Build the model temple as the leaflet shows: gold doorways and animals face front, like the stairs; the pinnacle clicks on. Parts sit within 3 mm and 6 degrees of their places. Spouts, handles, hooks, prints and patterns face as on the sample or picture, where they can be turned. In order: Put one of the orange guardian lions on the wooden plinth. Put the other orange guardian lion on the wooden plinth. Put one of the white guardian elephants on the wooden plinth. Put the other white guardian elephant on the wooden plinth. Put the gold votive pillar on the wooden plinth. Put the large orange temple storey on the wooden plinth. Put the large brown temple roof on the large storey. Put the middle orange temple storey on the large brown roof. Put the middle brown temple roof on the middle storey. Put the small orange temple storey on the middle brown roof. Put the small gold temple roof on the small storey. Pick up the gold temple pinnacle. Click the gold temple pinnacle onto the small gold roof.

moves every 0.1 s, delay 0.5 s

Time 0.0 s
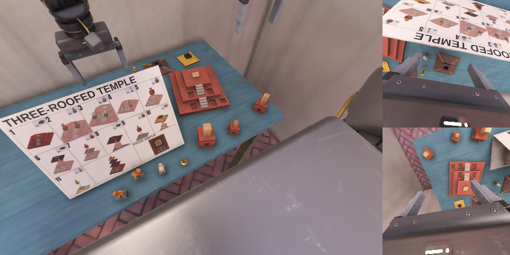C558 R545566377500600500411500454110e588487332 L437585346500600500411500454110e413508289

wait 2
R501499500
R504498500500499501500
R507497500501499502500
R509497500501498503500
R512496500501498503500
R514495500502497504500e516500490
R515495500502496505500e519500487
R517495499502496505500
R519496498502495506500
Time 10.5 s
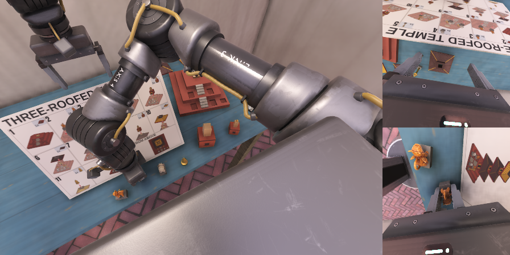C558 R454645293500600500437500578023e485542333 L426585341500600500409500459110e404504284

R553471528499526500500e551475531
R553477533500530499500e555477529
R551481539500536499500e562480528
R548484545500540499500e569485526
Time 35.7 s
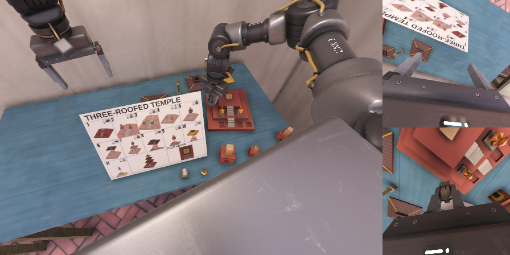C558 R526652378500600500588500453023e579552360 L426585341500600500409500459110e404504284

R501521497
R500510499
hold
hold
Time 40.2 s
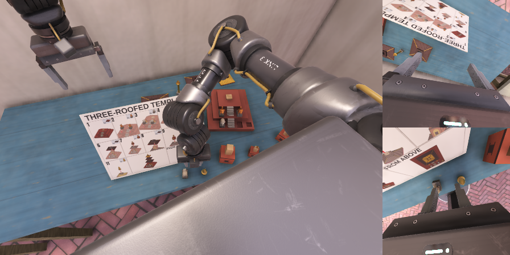C558 R497661305501600500600499509040e520569354 L426585341500600500409500459110e404504284

R500500500
R500504500
R501510501500502500500
R502518501500503500500
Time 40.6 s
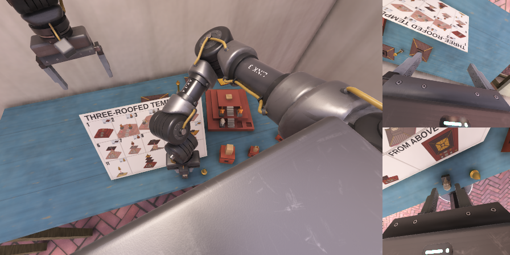C558 R492664303500600500600500509040e516571352 L426585341500600500409500459110e404504284

R501526501
R501526500
R500520500
R500510500500500501477
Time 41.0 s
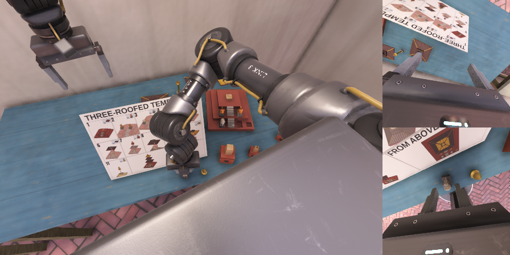C558 R492666303500600500600500508040e517572352 L426585341500600500409500459110e404504284

R500504500
hold
R500500499
hold
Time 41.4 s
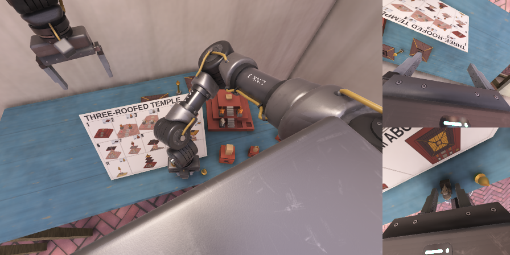C558 R492676303500600500600500506040e520580351 L426585341500600500409500459110e404504284

hold
hold
hold
hold
hold
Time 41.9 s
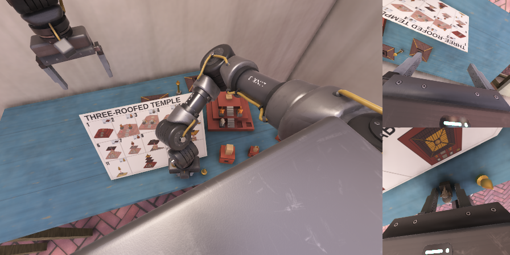C558 R492677303500600500600500506040e521581351 L426585341500600500409500459110e404504284

R500496500
R500490501500500500490
R507480507500507500500
R517471516500519499500e517474515
R528466525500533499500e532467520
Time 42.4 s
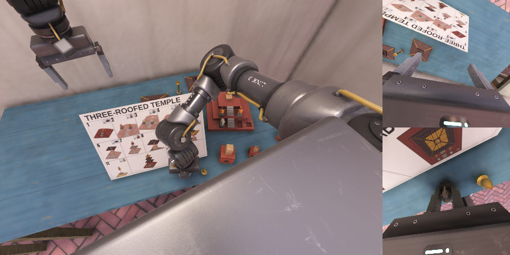C558 R492677303500600500600500506023e521581351 L426585341500600500409500459110e404504284

R535464531500543500500e547465521
R539466535500550500500e558465519
R538472534500552500500e560468514
R535478532500554499500e558473509
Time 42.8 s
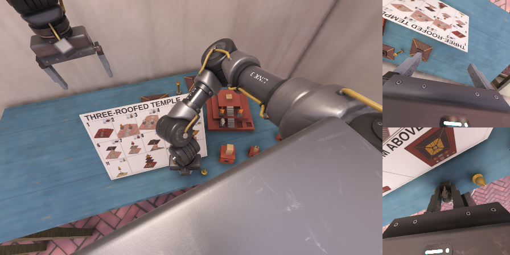C558 R496669306500600500600500494023e524575354 L426585341500600500409500459110e404504284

R533485530499554499500e557480502
R532491530500554500500e556485498
R532496530500553500500
R532502529500552500500
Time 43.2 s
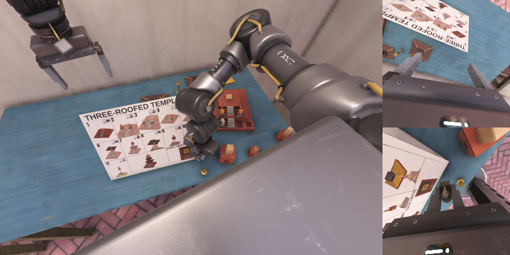C558 R510655320499600500574501432023e546561362 L426585341500600500409500459110e404504284

R532505529500552500500
R533509529500553500500
R533512530500553500500e542503485
R536515532500553499500e538502485
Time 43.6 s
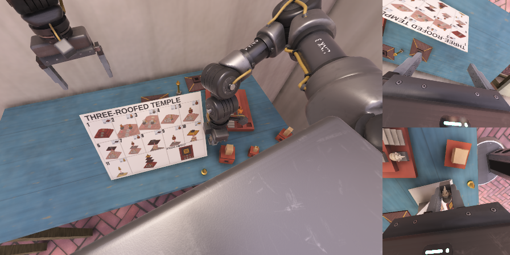C558 R524651332500600500505500400023e570554362 L426585341500600500409500459110e404505284

R538518535500552500500
R538519534501548500500
R535517532501541500500
R527514525500529500500
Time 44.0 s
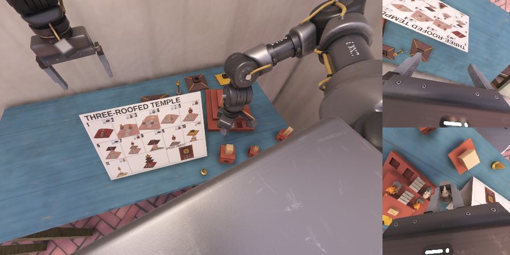C558 R538654345500600500434499425023e590555356 L426585341500600500409500459110e404505284

R517510516500515500500
R508506508501506499500
hold
R500501500
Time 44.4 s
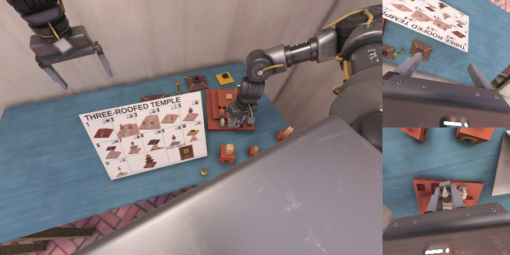C558 R553662359500600500401500484023e602558349 L426585341500600500409500459110e404504284

hold
hold
R499503499
R499507498499500501500
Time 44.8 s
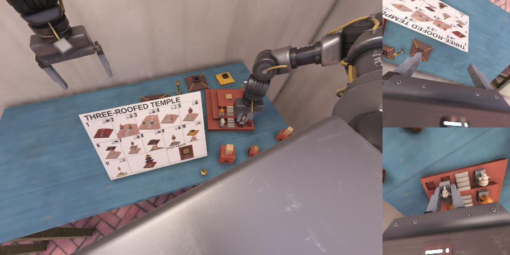C558 R558665364500600500400500499023e605559348 L426585341500600500409500459110e404504284

R499508498
R500508499
R500509500
R500510500e496503502
